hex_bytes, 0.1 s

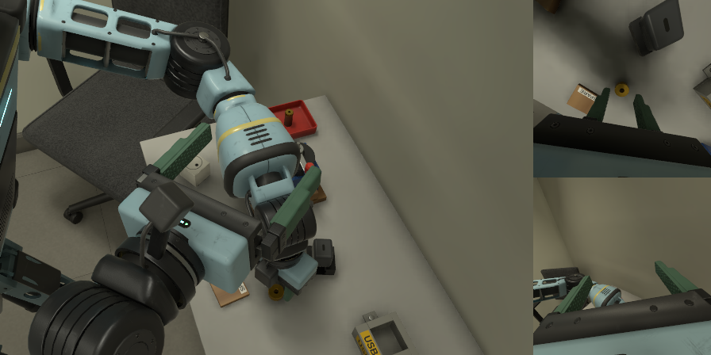R 3 388 301, 52 7 85, 85 -12 -51, 110. L 53 837 379, 1 100 0, 77 -1 -64, 42. Base. Camera 884, 3 81 59, 100 -4 0

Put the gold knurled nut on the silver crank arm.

8008008008008008000008047FB8478008008009D1800800800
